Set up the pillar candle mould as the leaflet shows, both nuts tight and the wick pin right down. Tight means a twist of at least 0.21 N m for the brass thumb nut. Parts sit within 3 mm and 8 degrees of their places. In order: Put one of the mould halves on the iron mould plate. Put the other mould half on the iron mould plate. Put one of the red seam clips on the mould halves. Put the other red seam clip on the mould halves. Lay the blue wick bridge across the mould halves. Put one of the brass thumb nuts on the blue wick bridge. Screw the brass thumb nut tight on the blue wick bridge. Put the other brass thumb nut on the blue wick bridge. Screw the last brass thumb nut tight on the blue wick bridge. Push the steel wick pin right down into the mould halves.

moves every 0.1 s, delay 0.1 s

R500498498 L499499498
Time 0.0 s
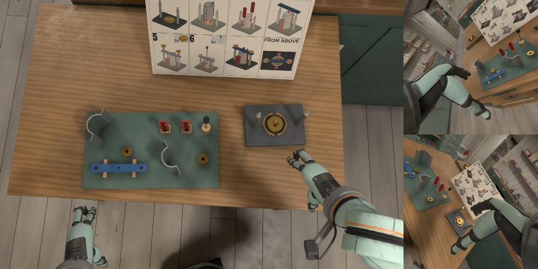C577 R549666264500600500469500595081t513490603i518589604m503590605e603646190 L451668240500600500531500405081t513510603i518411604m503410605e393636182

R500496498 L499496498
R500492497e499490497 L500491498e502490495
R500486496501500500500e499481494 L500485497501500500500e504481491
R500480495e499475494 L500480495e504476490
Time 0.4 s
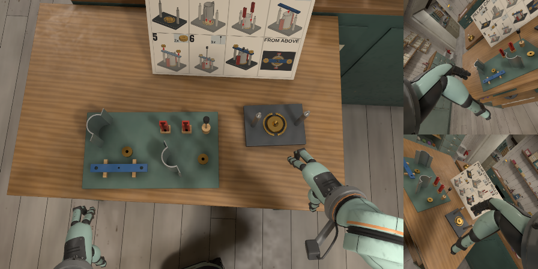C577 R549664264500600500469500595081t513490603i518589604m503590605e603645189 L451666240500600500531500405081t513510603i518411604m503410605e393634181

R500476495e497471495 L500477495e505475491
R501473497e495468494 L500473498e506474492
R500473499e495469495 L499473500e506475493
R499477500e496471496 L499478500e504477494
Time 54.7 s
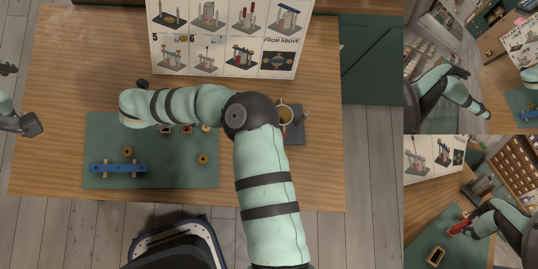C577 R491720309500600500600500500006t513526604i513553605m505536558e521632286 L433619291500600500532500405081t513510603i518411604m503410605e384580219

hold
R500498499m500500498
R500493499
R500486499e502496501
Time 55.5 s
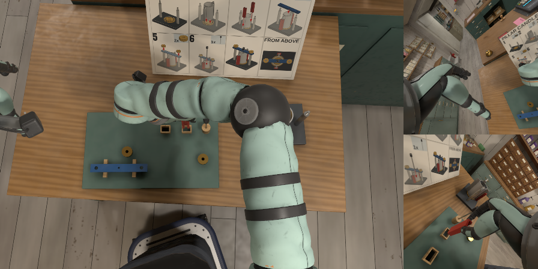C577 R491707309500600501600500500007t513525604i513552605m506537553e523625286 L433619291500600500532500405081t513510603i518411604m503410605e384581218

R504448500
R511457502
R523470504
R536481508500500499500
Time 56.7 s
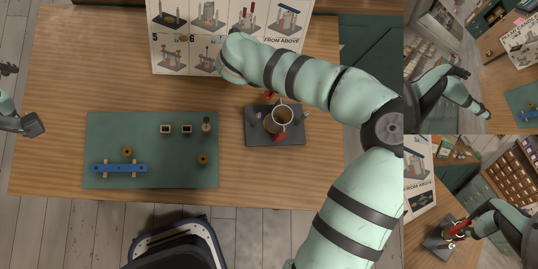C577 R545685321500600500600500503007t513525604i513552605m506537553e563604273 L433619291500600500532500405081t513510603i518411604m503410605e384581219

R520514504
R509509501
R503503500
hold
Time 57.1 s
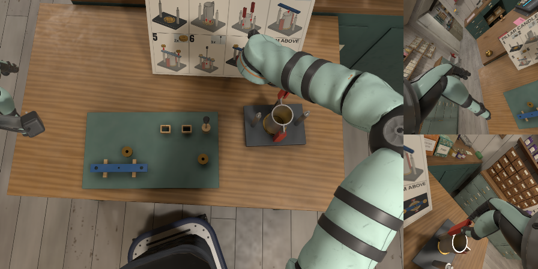C577 R553691324500600500600500504007t513525604i513552605m506537553e567607272 L433619291500600500532500405081t513510603i518411604m503410605e384581219

hold
hold
hold
R499500498501500499500
R498502498501500498500
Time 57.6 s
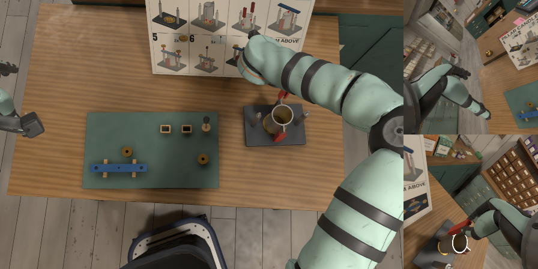C577 R553691323500600500600500504007t513525604i513552605m506537553e567608272 L433619291500600500532500405081t513510603i518411604m503410605e384581219

R498503499500500498500
R498503499
R499503498
R499502497
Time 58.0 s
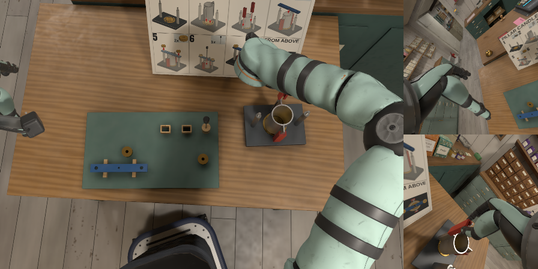C577 R553693324503600501600497504007t513525604i513552605m506537553e566609273 L433619291500600500532500405081t513510603i518411604m503410605e384581219

R500502497
R500503497
R499503498
R499503499
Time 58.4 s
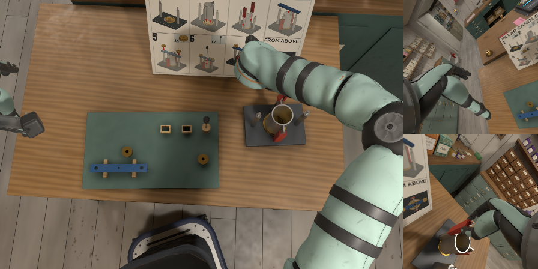C577 R553695323503600501600497504007t513525604i513552605m506537553e566610274 L433619291500600500532500405081t513510603i518411604m503410605e384581219

R499503499
R499504498
R500503498
hold
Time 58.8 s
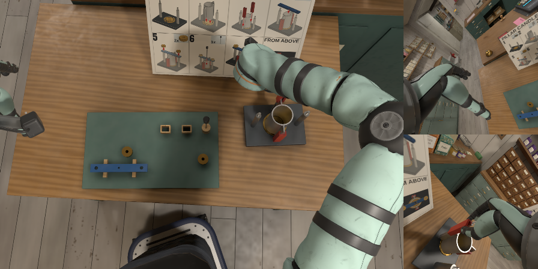C577 R553697323503600501600497504007t513525604i513552605m506537553e565611274 L433619291500600500532500405081t513510603i518411604m503410605e384581219

R499498499
hold
hold
hold
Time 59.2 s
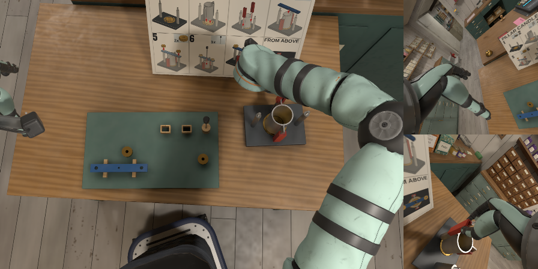C577 R553698323503600501600497504007t513525604i513552605m506537553e565611274 L433619291500600500532500405081t513510603i518411604m503410605e384581219

R499502498
R500507498
R500513499
R500519499
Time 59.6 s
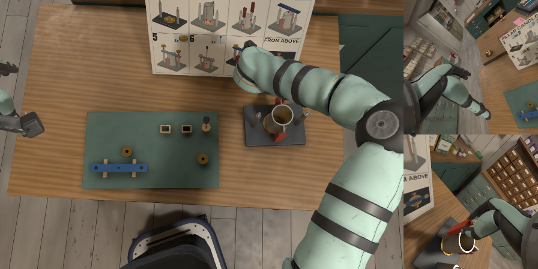C577 R553702323503600501600497504007t513525604i513552605m506537553e565614275 L433619291500600500532500405081t513510603i518411604m503410605e384581219

R499522499
R499524499
R500524498
R499521498501501499500
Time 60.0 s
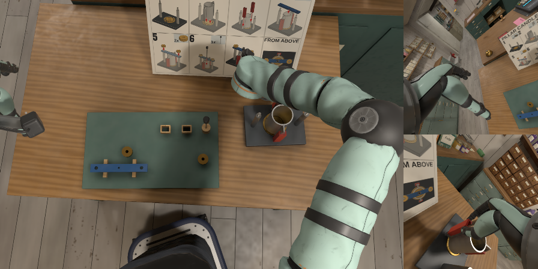C577 R553713323503600500600497503007t513525604i513552605m506537553e562621278 L433619291500600500532500405081t513510603i518411604m503410605e384581219

R499514499
R500508498500500500500
R500503498
hold
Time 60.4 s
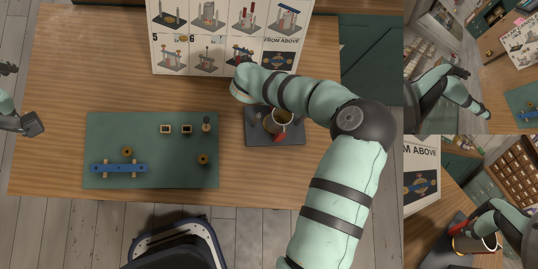C577 R553718323503600501600497503007t513525604i513552605m506537553e561624279 L433619291500600500532500405081t513510603i518411604m503410605e384581219

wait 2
Rt501511497i502490497
Rt500504499i500496499
Rt500499500i500501500
Rt500499500i500501500
Rt500498500i500501500
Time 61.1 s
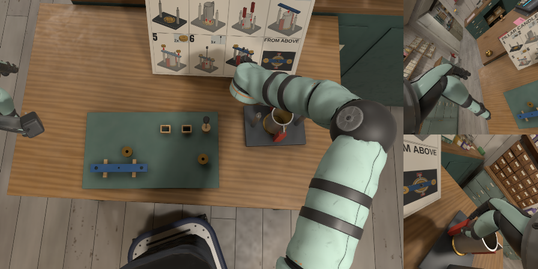C577 R553718323503600501600497503009t513524604i513554605m506537553e561624279 L433619291500600500532500405081t513510603i518411604m503410605e384581219

Rt500498500i500502500
Rt500497500i500502500
Rt500498500
Rt500499500
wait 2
R500493499t500497500i500504500m500499503
R500486499t500496500m500500505
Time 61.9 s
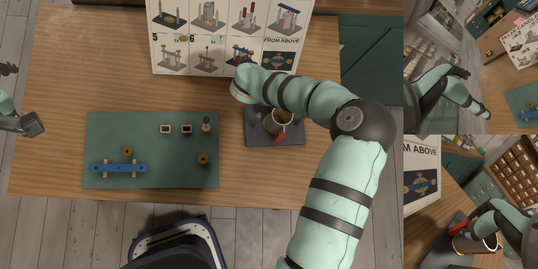C577 R553718323503600501600497503013t512521604i513556605m506537553e561624279 L433619291500600500532500405081t513510603i518411604m503410605e384581219

R500474498i500504500m500500505
R498464498500501500500m500500505
R491464495500504500500m500500505
R482470491500507500500
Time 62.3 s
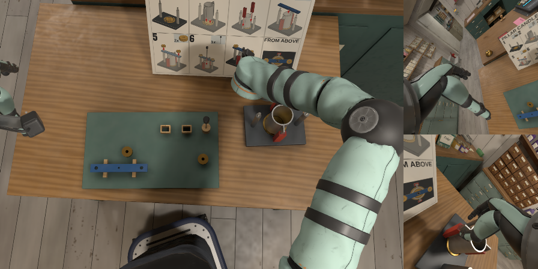C577 R552706323503600501600497502018t512518604i513561605m506537559e563615277 L433619291500600500532500405081t513510603i518411604m503410605e384581219

R469481487500513500500
R457490483499519500500
R445496479499523500500
R438499475500526500500
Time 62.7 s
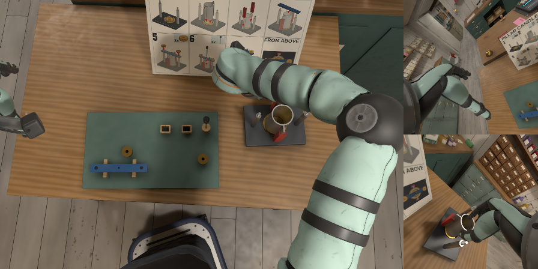C577 R537699317503600500598497479019t512518604i513561605m506537562e553614281 L433619291500600500532500405081t513510603i518411604m503410605e384581219

R435499473500527501500e465517513
R434499472499528501500e465520511
R435499472499528501500e466521508
R435500472500528501500
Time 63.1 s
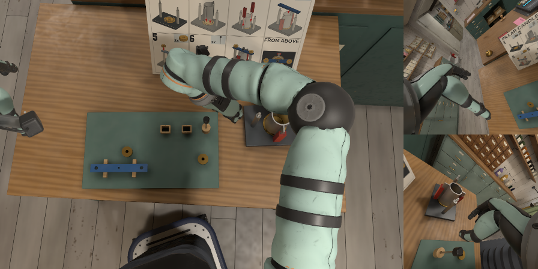C577 R512699307503600500584498446019t512518604i513561605m506537562e542619284 L433619291500600500532500405081t513510603i518411604m503410605e384580219

R435501473500528502500
R434504473500528502500
R435512473500528501500
R436523473501528501500
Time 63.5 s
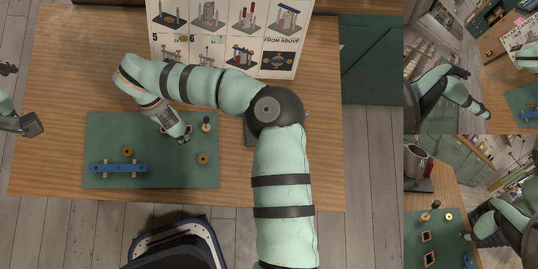C577 R483700296502600499555499416019t512518604i513561605m506537562e527629286 L433619291500600500532500405081t513510603i518411604m503410605e384581219

R437536473501527502500
R441546475501526502500
R451546478500522502500
R463540483501516502500
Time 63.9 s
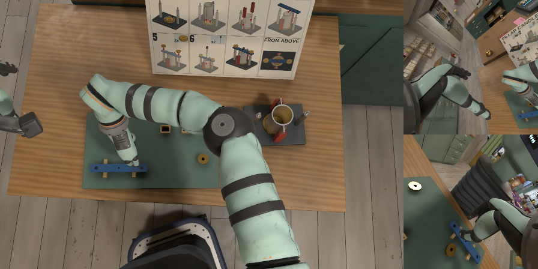C577 R456715286502600500518499402019t512518604i513561605m506537562e511648282 L433619291500600500532500405081t513510603i518411604m503410605e384581219

R477529489501511501500
R489518494501506501500
R496508496
hold
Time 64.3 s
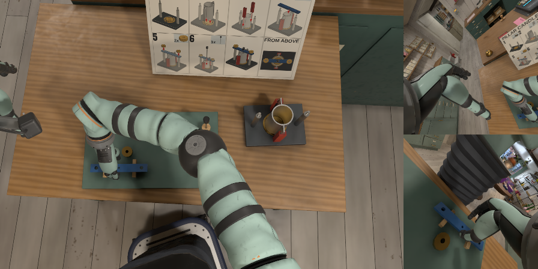C577 R444729281501600500501500400019t512518604i513561605m506537562e501658276 L433619291500600500532500405081t513510603i518411604m503410605e384580219

hold
hold
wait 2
R501499499
hold
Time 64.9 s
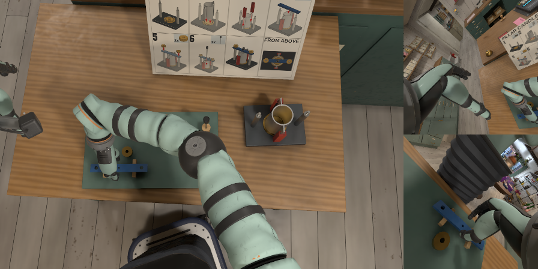C577 R444729281501600500500500400019t512518604i513561605m506537562e502659276 L433619291500600500532500405081t513510603i518411604m503410605e384581219

hold
R502503499
R502508499500500501500
R501508499
R500506499
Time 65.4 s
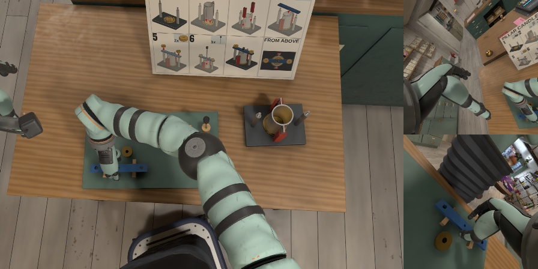C577 R444731281500600500500500400019t512518604i513561605m506537562e501660275 L433619291500600500532500405081t513510603i518411604m503410605e384581219

R501504499
R501503498
hold
hold
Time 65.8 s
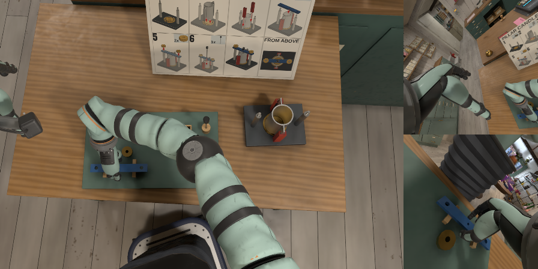C577 R444734281500600500500500400019t512518604i513561605m506537562e500661274 L433619291500600500532500405081t513510603i518411604m503410605e384581219

R501498499t500502500i500498500
Rt500508500i500492500
Rt500501500i500499500
Rt501506499i501494499m500500499
Rt500502500i500496500m500500501
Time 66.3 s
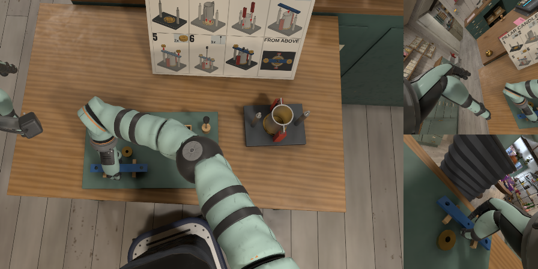C577 R444734281500600500500500400013t512521604i513557605m506537562e500662274 L433619291500600500532500405081t513510603i518411604m503410605e384581219

Rt500502501
Rt500500501i500499500m500500501
Rt501506499i501494498m500500498
Rt501513496i502488496
Rt502514495i502487495m500500497
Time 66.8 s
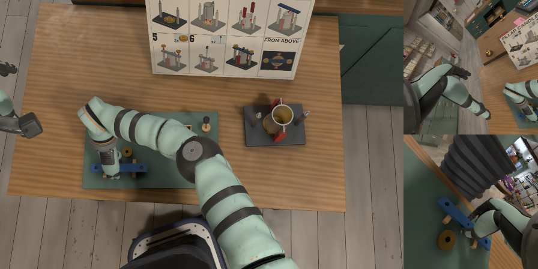C577 R444734281500600500500500400009t513524604i513554605m506537561e500662274 L433619291500600500532500405081t513510603i518411604m503410605e384581219

Rt501516495i502485495m500500497
hold
Rm500500497
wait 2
R501493499m500500498
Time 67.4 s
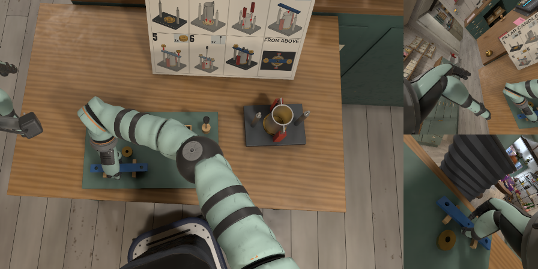C577 R444734281500600500500500400008t512524604i513554605m506537557e500662274 L433619291500600500532500405081t513510603i518411604m503410605e384581219

R502485499
R507473501
R515461503m500500498
R528450507
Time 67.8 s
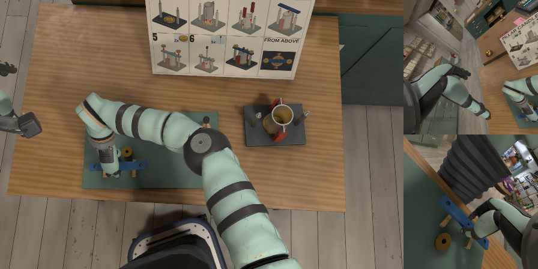C577 R447724282500600501500501400008t512525604i513554605m506537555e508655279 L433619291500600500532500405081t513510603i518411604m503410605e384581219

R542445511
R555451514
R564460517499499500500e559474508
R568474518
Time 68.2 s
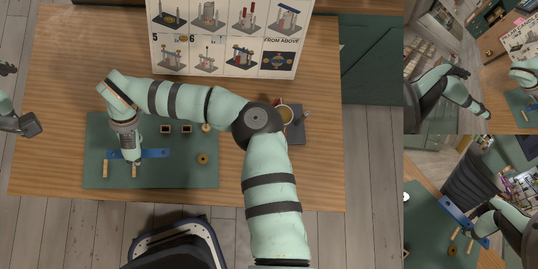C577 R470703288499600501501501400008t512525604i513554605m506537553e533642286 L433619291500600500532500405081t513510603i518411604m503410605e384581218

R570486519499499499500
R569494519
R568498519
R569498519
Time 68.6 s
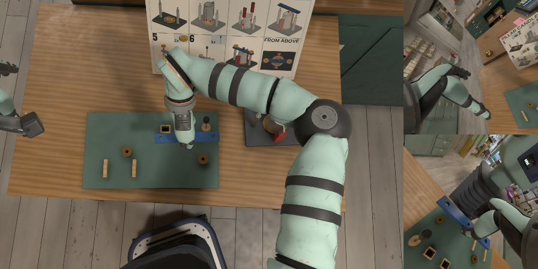C577 R500700297498600501501501400008t512525604i513554605m506537553e555635282 L433619291500600500532500405081t513510603i518411604m503410605e384581219

R569498519500499499500
R569499518
R568499518
R564498518500499498500
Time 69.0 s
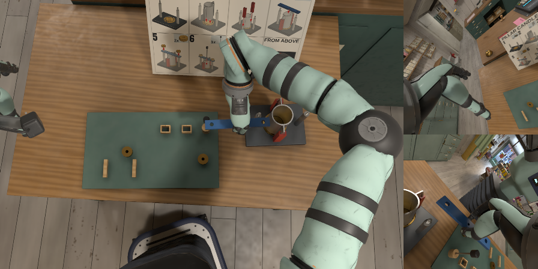C577 R527700304498600501502501400008t512525604i513554605m506537553e567630277 L433619291500600500532500405081t513510603i518411604m503410605e384581219

R558499516
R547503512
R534507508
R520507505
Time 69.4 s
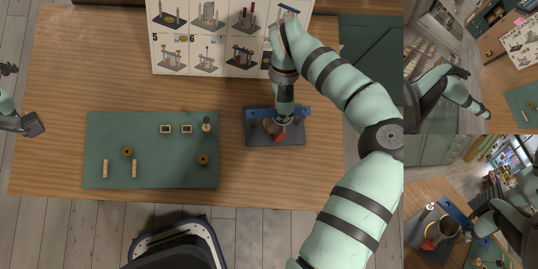C577 R550701310499600500503500400008t512525604i513554605m506537553e573628273 L433619291500600500532500405081t513510603i518411604m503410605e384581219

R509505502
R502502499
hold
hold
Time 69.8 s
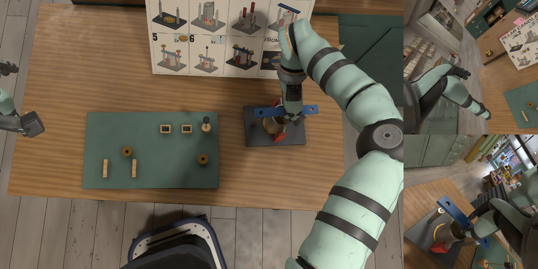C577 R554704312500600500503500400008t512525604i513554605m506537553e573630273 L433619291500600500532500405081t513510603i518411604m503410605e384581218

hold
hold
hold
hold
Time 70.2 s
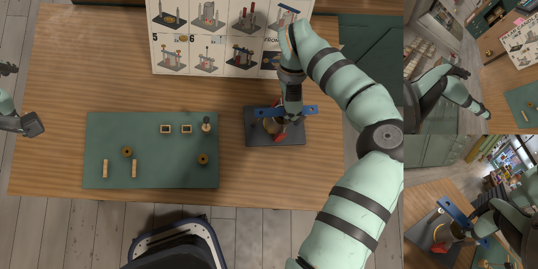C577 R554704312500600501503501400008t512525604i513554605m506537553e573630273 L433619291500600500532500405081t513510603i518411604m503410605e384581219

R498498498
hold
hold
hold
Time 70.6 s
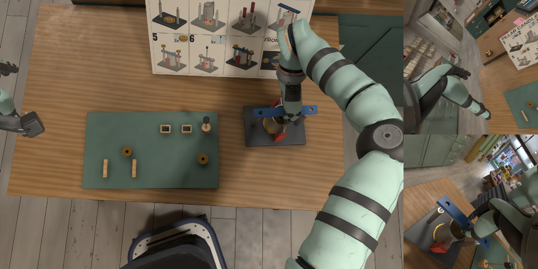C577 R553704312500600501503501400008t512525604i513554605m506537553e573630273 L433619291500600500532500405081t513510603i518411604m503410605e384581219

R500499499500500501500
R500501499499501503500
R499502499499502504500
R499502499
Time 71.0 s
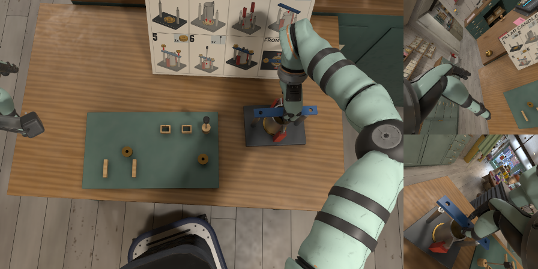C577 R553705312497600499502499400008t512525604i513554605m506537553e573630273 L433619291500600500532500405081t513510603i518411604m503410605e384581219

R499502498
R499503498
R499503498
R500503498500500500500
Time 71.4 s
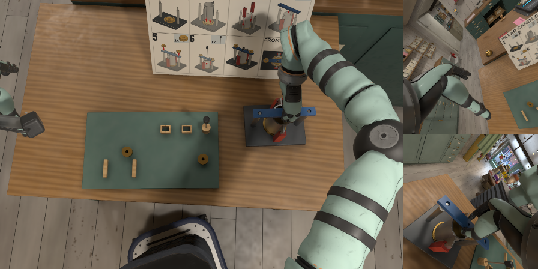C577 R553707312496600499501499400008t512525604i513554605m506537553e572632274 L433619291500600500532500405081t513510603i518411604m503410605e384581218

R500503498
R499503499
R499503499
R499503498
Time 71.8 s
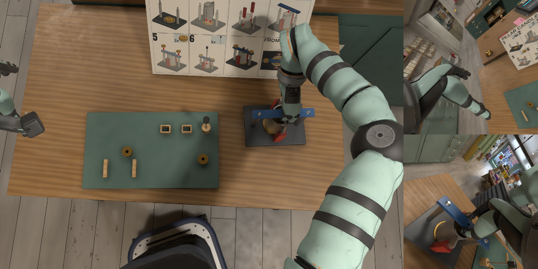C577 R553709312496600499501499400008t512525604i513554605m506537553e572633274 L433619291500600500532500405081t513510603i518411604m503410605e384581219

R499502498
hold
hold
Rt502512497i501489497m500501499
Rt501504499i501496499m500500499
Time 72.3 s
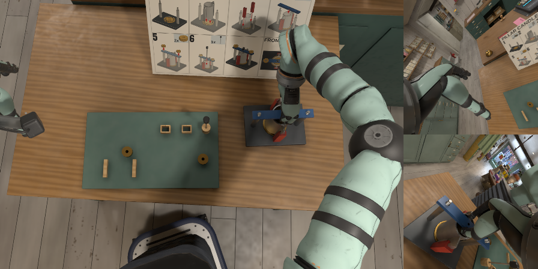C577 R553710312496600499501499400009t512524604i513554605m506538553e572634274 L433619291500600500532500405081t513510603i518411604m503410605e384581219

Rt500499500i500501500m500499500
Rt500499500m500499501
Rt500498500i500502500m500500501
Rt500498500
hold
Ri500501500m500500501
Rt501499500i500501500m500499504
R500493498t501499500i500502500m500500505
R500487498m500500505
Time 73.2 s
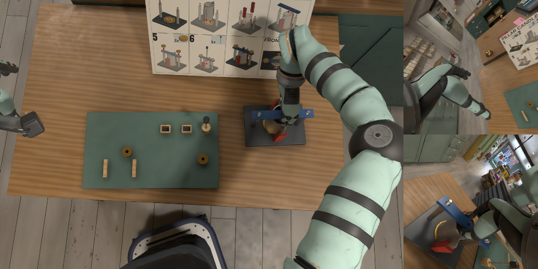C577 R553710312496600499501499400013t512521604i513557605m506537555e572634274 L433619291500600500532500405081t513510603i518411604m503410605e384581219

R499484498t500499500m499500504
R499485499m499500503
R499490499
Rm500500502
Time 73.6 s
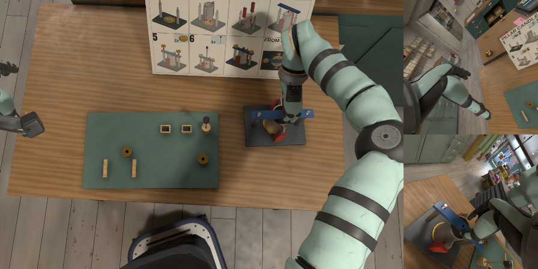C577 R553705312496600499501500400015t513520604i513559605m505536561e573631273 L433619291500600500532500405081t513510603i518411604m503410605e384581219

hold
hold
Rt500499501i500502501
Rt500492502i501509502m500501510
Rt500482501i502518501m499510527
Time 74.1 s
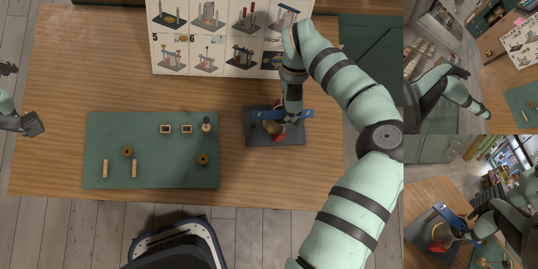C577 R553704312496600499501499400016t513520604i513560605m505536562e573630273 L433619291500600500532500405081t513510603i518411604m503410605e384581219

Rt500475499i504521499m498535539
Rt500477497i505518498m500546531
Ri505512498m501541514
Ri503507498m502524502
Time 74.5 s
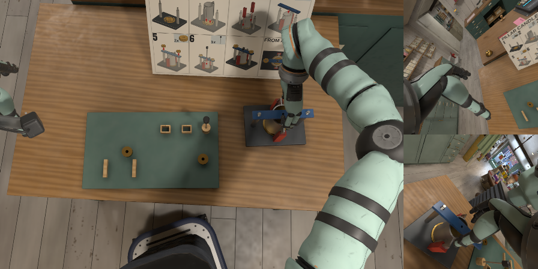C577 R553704312496600499501499400065t513496605i517582606m504565603e573630273 L433619291500600500532500405081t513510603i518411604m503410605e384581219

hold
hold
Ri500501500m500502500
hold
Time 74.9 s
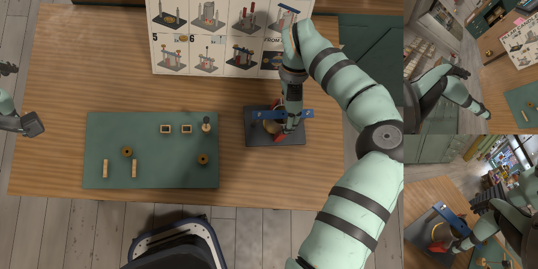C577 R553704312496600499501499400081t513489603i520589604m505589605e573630273 L433619291500600500532500405081t513510603i518411604m503410605e384581219

hold
hold
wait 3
R494495496500496500500t500511502i500492501m500495500
R487492492500490500500t500516502i500487501m500489500
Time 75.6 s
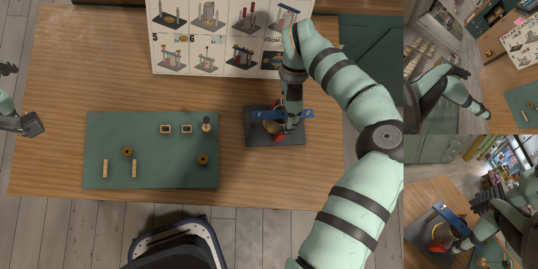C577 R553704312496600499501499400081t513489603i520589604m505590605e573630273 L433619291500600500532500405081t513510603i518411604m503410605e384581219

R475489486500482499500t500516501i500487500m500488500
R464488481501474499500t500512500i500489500m500488500
R453491476501465499500t500510500i500489500m500488500
R446498472500459499500i500495500m500489500
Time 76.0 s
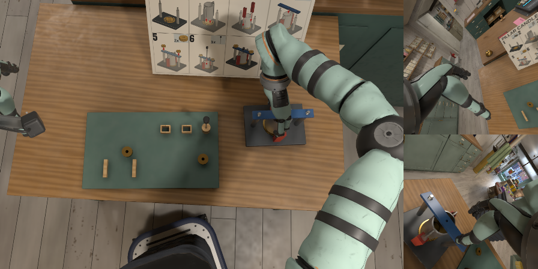C577 R543701307497600499528500404056t513506605i520574605m505577605e571626274 L433619291500600500532500405081t513510603i518411604m503410605e384581218

R443509471500458499500t500504500i500495500m500495500
R443520471501458499500t500501500i500499500m500500499
R448533473501461500500t500505500i500497500m500499500
R455545476500466500500t500501500i500499500m500498500
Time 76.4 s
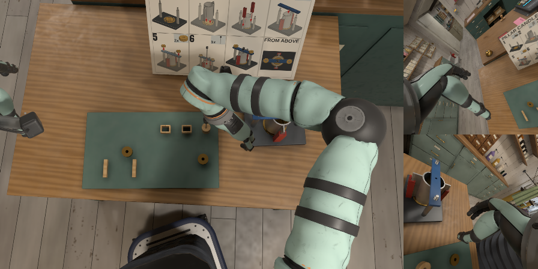C577 R518705295500600499580500440042t513513605i520567605m505568605e556627282 L433619291500600500532500405081t513510603i518411604m503410605e384581219

R466547482500475500500t500504499i500497500m500497500
R478542488501483501500t500498500i501500500
R489530493501491501500
R497518497i500501500
